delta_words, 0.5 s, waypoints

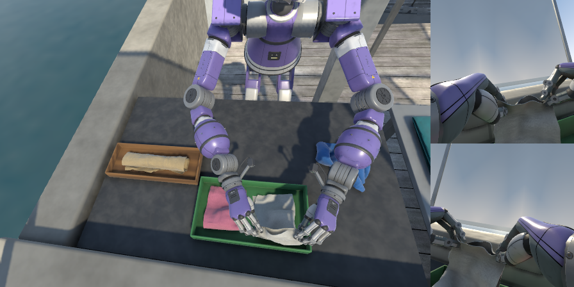R 53 717 138, 48 63 -62, -11 -65 -75, 0, tips 14 40 125, 20 50 125, 5 52 126, -13 47 122. L 168 719 121, -65 62 -44, 11 65 75, 0, tips 16 -46 121, 22 -58 126, 4 -56 125, -13 -51 122. Base. Camera 1647, -9 85 52, 99 11 0

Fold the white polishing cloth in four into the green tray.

R right 4 down 13 away 39 tipaway 11 tipright 1t505532485i498482491m500490495r500501500 L right 5 down 12 away 39 tipaway 11 ccw 1 tipright 3t503482491i498517493m501507497r500501500 B500500500
